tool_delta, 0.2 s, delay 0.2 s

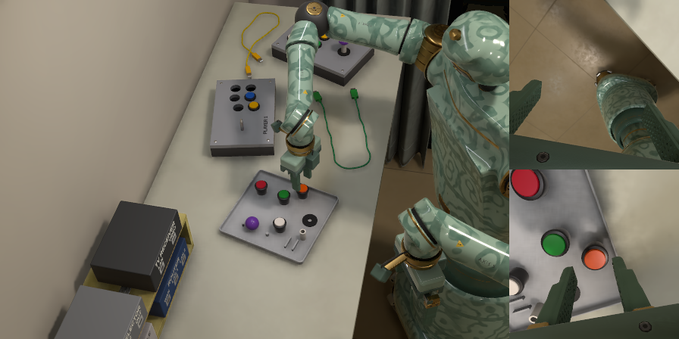R 12 1357 1147, 0 100 -1, 60 1 80, 40. L 206 1157 690, 0 100 0, -26 0 97, 110. Base. Camera 1426, -6 75 66, 100 8 0

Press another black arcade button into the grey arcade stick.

R501501521500500500500 L500500500 B500500500
